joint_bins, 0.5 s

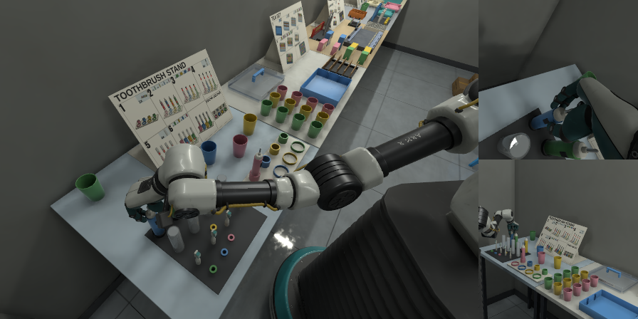R joints 58 -8 46 -13 -65 15, 721 -165 107, 0 0 -100, 99 -14 0, 23, tips 15 25 125, 24 62 125, 6 65 125, -10 40 66, -21 40 59. Torso joints 341. Base. Camera 566 109 643, -13 -64 -76, -99 11 8

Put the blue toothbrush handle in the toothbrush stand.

127 128 131 128 127 127 16 129 133 126 128 125 127 128 126 127 128 128 124 128 128 124 128 128 128 128
